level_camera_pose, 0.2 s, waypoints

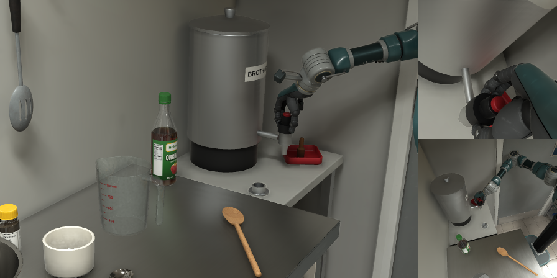R 239 627 1834, -1 100 -1, -39 0 92, 40, tips 15 20 124, 24 75 125, 6 74 125, -10 40 60, -21 39 54. Base. Camera 776, 1 35 94, 100 -3 0
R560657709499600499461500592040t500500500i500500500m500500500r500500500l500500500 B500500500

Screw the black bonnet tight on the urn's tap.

R560657709499600499512501599025t502515497i499491499m500492498r500501498l500500499
